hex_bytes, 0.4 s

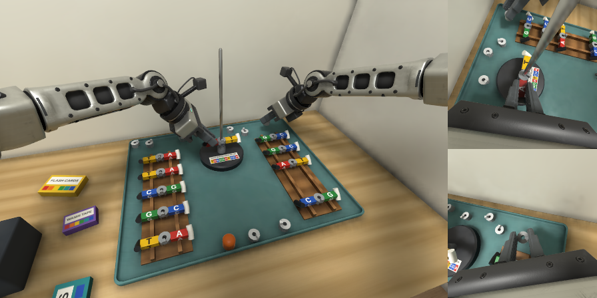R 143 367 567, -43 77 47, 74 0 68, 22. L -35 354 440, 59 79 17, 27 0 -96, 15. Base. Head -12 42. Camera 429, 0 66 75, 100 0 0

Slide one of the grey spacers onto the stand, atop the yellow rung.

800800800800800800FFF79780188A800800800FF5800800800800800
